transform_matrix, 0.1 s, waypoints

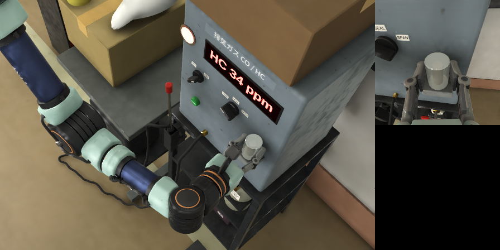R 314 -449 904, 96 14 -25, 14 -99 0, 38. Base. Camera -128 -679 1794, 36 35 -86, 76 -65 5
matrix: 0.243 0.142 0.959 0.314 0.034 -0.990 0.138 -0.449 0.969 -0.001 -0.246 0.904; gripper: 0.038
base: 0.000 0.000 0.000

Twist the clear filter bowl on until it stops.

matrix: 0.239 -0.099 0.966 0.315 -0.029 -0.995 -0.095 -0.448 0.971 -0.006 -0.241 0.902; gripper: 0.029
